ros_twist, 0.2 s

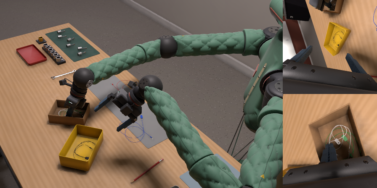R 945 363 876, 33 23 -91, 3 -97 -23, 1. L 708 484 1028, 68 25 -68, -69 -6 -72, 110. Camera 385 1342 1857, 18 -77 -61, -97 -25 3

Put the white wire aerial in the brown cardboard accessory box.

right_twist: {linear: {x: -0.002, y: -0.003, z: 0.004}, angular: {x: 0.00, y: 0.00, z: 0.00}}
right_gripper: {position: 0.011}
left_twist: {linear: {x: 0.000, y: 0.000, z: 0.000}, angular: {x: 0.00, y: 0.00, z: 0.00}}
left_gripper: {position: 0.110}
